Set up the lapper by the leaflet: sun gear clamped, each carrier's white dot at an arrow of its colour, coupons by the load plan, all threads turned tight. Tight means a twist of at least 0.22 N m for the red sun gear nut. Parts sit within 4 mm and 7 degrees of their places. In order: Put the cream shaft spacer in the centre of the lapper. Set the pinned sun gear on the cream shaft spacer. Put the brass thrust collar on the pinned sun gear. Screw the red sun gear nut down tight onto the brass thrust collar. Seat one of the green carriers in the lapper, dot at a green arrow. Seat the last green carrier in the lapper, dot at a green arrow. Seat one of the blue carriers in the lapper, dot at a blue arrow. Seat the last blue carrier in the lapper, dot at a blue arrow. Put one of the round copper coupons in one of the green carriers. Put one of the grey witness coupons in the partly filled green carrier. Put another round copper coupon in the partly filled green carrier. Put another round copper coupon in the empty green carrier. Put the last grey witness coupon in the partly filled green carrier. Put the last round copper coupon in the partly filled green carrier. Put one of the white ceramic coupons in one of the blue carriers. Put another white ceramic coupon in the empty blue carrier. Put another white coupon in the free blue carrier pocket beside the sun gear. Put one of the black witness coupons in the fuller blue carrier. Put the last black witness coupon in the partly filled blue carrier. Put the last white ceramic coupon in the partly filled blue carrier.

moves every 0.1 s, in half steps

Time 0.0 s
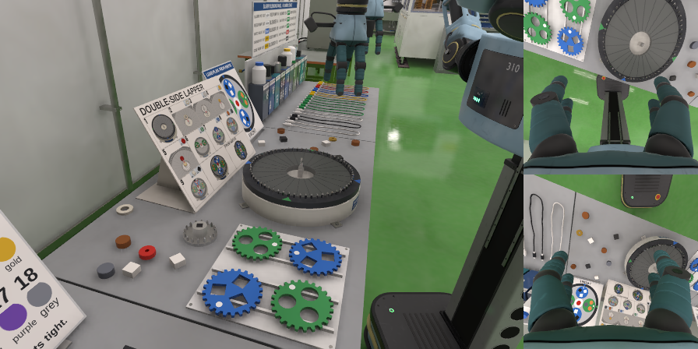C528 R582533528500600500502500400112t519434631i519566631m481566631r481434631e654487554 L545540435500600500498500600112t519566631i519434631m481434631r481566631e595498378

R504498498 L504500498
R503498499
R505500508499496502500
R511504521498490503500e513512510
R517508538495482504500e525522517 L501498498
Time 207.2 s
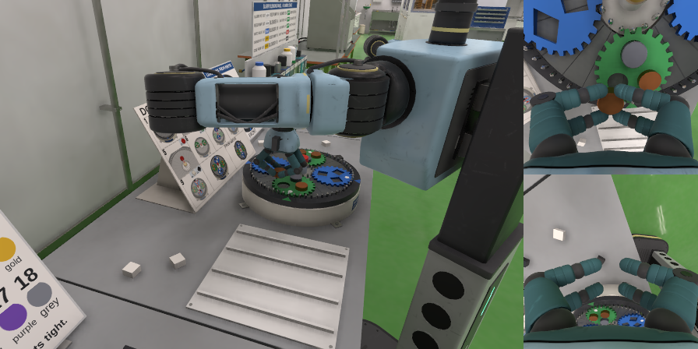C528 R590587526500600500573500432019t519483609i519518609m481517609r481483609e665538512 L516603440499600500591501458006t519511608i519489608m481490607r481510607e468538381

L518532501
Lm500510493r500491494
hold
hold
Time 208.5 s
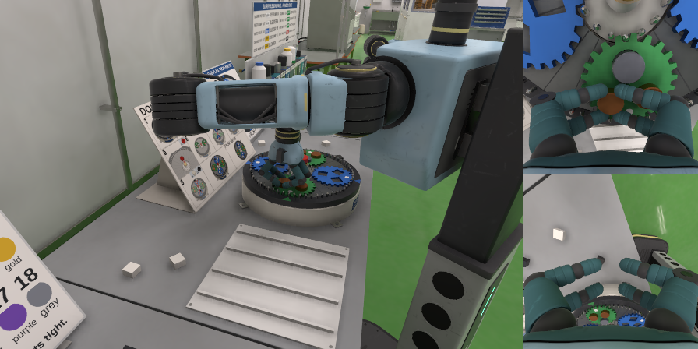C528 R590587526500600500573500432019t519483609i519518609m481517609r481483609e665538512 L518610440500600500590500457006t519511608i519489608m481490607r481510607e469541384

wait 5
L499498497
hold
hold
L499500497t500495497i500509493m500507495r500493496
Lt500498499i500503498m500503498r500498499
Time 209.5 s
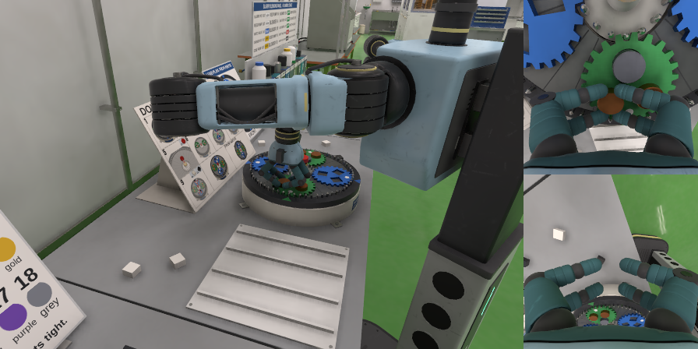C528 R590587526500600500573500432019t519483609i519518609m481517609r481483609e665538512 L518610440500600500590500457006t519511608i519489608m481490607r481510607e469541383

Lt500501500i500499500m500499500r500501500
Lt500503500i500497500m500497500r500503500
Lt500505500i500495500m500495500r500505500
hold
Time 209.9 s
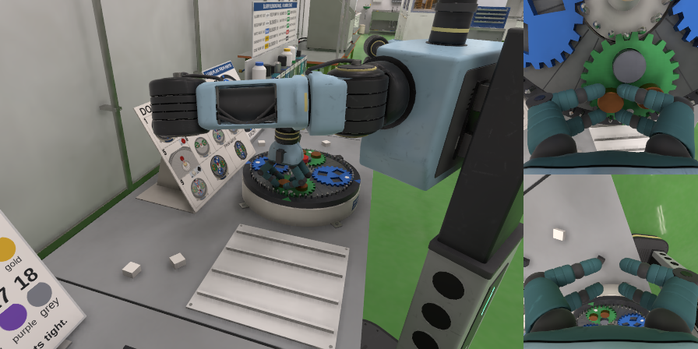C528 R590587526500600500573500432019t519483609i519518609m481517609r481483609e665538512 L518610440500600500590500457014t519515608i519485608m481486608r481514608e469541383

Li500497500r500503500
Lm500498500r500502500
L501498498m500498501r500502501
L501486498t500501501i500499501m500498501r500502501
L498474496
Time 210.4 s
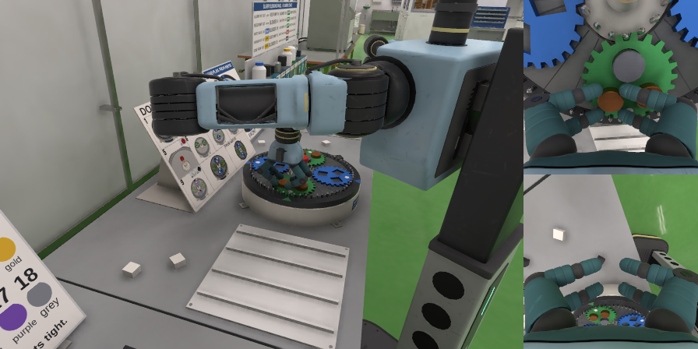C528 R590587526500600500573500432019t519483609i519518609m481517609r481483609e665538512 L518609440500600500590500457018t519517609i519483609m481483608r481517608e469541383

L478458494
L452450487i500499500
L420460470
L397480450500498500500
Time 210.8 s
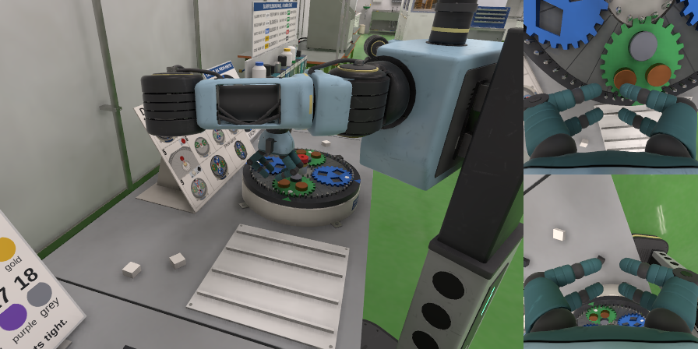C528 R590587526500600500573500432019t519483609i519518609m481517609r481483609e665538512 L509603438500600500590500457019t519518609i519482609m481483609r481517609e468538376

L390508431
L395530418499496502500
L414542411
L437542415
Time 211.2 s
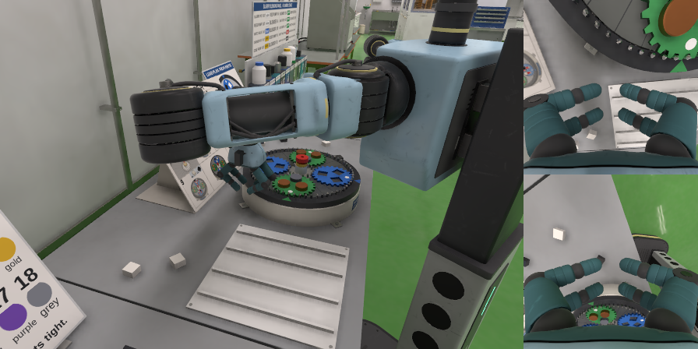C528 R590587526500600500573500432019t519483609i519518609m481517609r481483609e665538512 L494606427500600501591500459019t519518609i519482609m481483609r481518609e473538354

L463530438499498502500
hold
hold
hold
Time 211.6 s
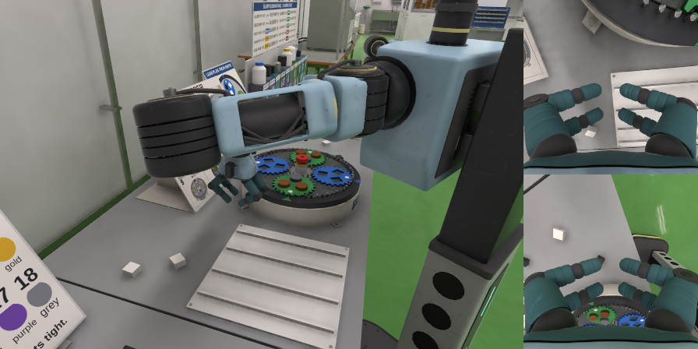C528 R590587526500600500573500432019t519483609i519518609m481517609r481483609e665538512 L490610419500600500591500459019t519518609i519482609m481483609r481518609e476538346

hold
hold
Lt500502503i500498503m500498503r500502503
Lt500512513i500488513m500488513r500512513
Lt500527521i500471522m500470522r500530522
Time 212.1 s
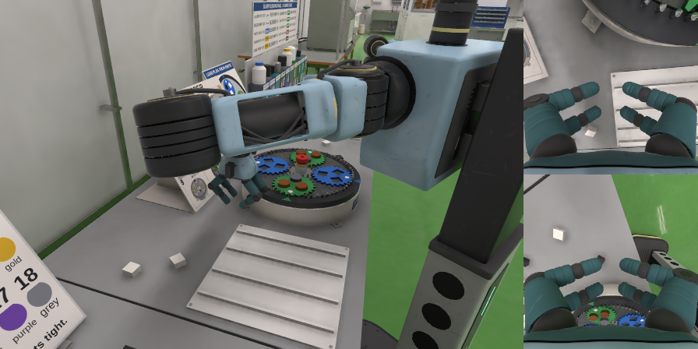C528 R590587526500600500573500432019t519483609i519518609m481517609r481483609e665538512 L490610419500600500591500459032t518525618i519476616m481477616r481524616e476538346

L501500498t500538518i500460519m500459519r500541519
Lt500536509i500464511m500464511r500536511
Li500479503m500479503r500521503
Lt500510499i500489499m500489499r500511499
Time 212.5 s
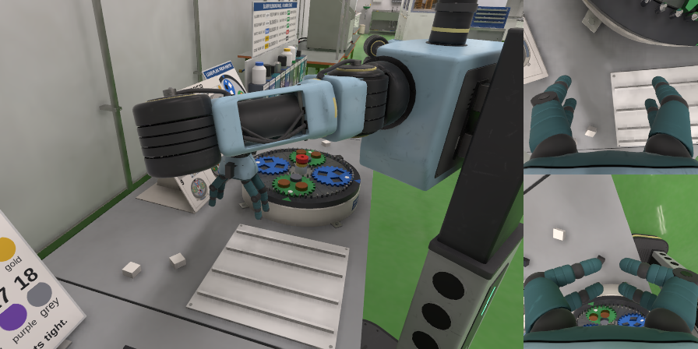C528 R590587526500600500573500432019t519483609i519518609m481517609r481483609e665538512 L490610419500600500591500459111t518565632i519438632m481438632r481562632e476538346

Li500495499m500495499
hold
L501494498
L501484498
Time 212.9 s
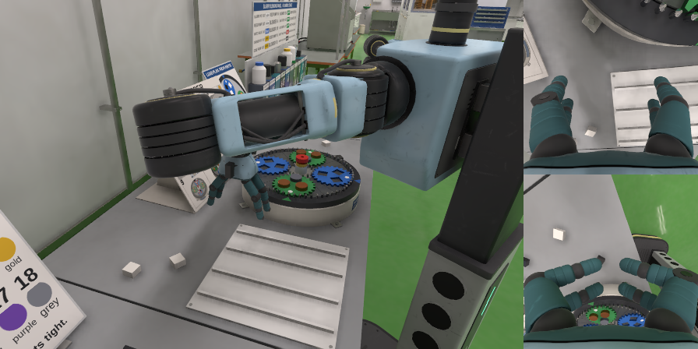C528 R590587526500600500573500432019t519483609i519518609m481517609r481483609e665538512 L490609419500600500591500459112t518566631i519434631m481434631r481565631e477538346

L498476496496500502500
L492472493488500504500
L483474485483500506500t500488500i500512500m500512500r500488500
L471480475479498508500
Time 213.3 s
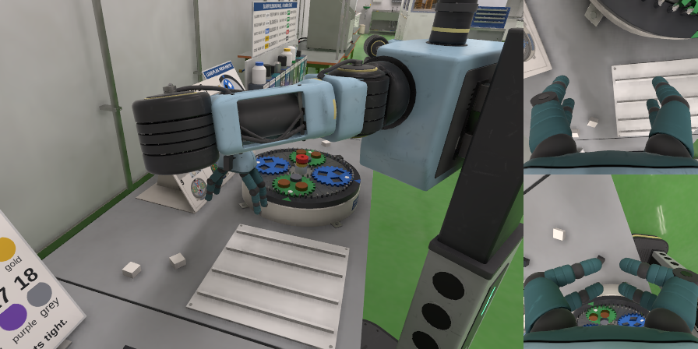C528 R590587526500600500573500432019t519483609i519518609m481517609r481483609e665538512 L488606418498600495591500459111t518564631i519436632m481436631r481564631e476537347

L460488466478498510500t500489500i500511500m500511500r500488500
L452494459478498510500t500489500i500510500m500511500r500489500
L448498455477498512500t500489500i500511500m500511500r500489500
L446500454477498512500t500489500i500511500m500511500r500489500
